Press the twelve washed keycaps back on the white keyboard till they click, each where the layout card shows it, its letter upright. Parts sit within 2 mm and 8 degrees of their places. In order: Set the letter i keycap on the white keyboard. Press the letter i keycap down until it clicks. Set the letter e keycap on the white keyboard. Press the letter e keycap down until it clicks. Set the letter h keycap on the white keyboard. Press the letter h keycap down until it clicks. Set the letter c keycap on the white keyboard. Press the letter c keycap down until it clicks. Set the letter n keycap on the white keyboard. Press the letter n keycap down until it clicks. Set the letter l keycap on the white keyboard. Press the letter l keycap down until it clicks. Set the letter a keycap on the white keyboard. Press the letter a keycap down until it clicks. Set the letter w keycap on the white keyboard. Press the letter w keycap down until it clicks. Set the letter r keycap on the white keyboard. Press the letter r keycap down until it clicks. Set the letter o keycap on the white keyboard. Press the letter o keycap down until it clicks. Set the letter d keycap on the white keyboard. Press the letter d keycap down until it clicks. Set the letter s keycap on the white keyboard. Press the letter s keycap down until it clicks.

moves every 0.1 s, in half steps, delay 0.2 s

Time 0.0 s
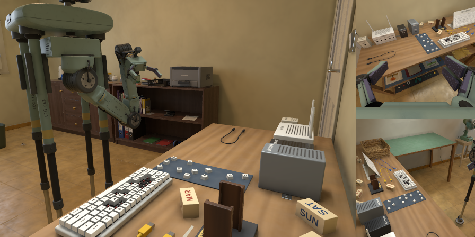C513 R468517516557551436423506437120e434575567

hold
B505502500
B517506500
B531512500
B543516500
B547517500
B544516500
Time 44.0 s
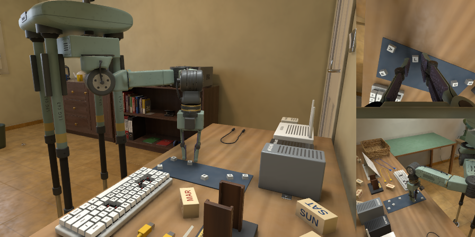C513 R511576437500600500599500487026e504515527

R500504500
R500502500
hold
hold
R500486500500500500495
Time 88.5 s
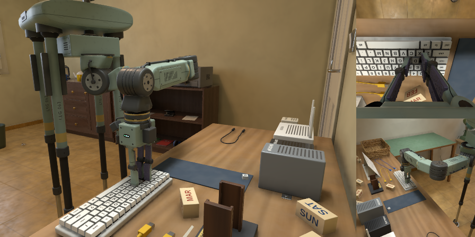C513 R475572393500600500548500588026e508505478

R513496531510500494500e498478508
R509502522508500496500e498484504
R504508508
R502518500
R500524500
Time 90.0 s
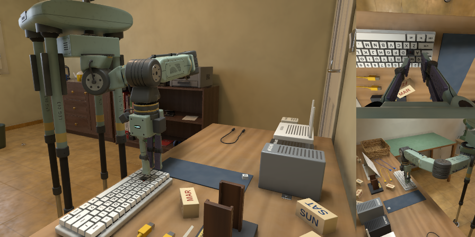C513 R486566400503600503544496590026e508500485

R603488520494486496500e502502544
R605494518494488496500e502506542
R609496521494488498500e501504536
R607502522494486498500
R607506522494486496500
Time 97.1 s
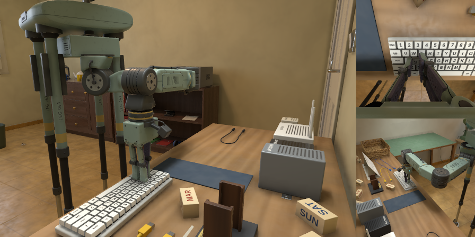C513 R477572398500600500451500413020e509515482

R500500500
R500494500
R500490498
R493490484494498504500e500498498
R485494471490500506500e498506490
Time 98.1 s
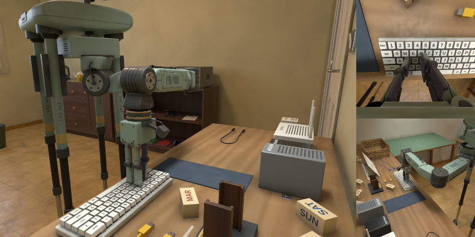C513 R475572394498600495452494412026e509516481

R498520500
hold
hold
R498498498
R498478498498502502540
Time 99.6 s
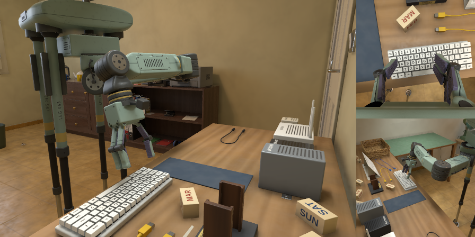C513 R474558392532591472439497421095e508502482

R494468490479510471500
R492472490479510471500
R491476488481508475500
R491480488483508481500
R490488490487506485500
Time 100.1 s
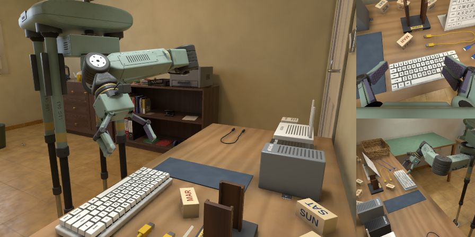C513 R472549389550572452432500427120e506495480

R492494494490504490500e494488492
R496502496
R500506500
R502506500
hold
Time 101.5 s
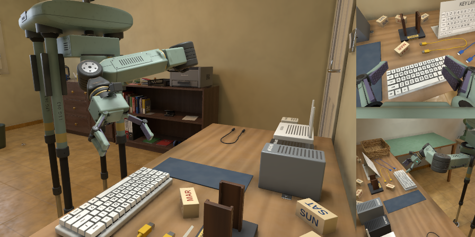C513 R471549388554564446429500429120e505494479

hold
hold
hold
hold
hold
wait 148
done
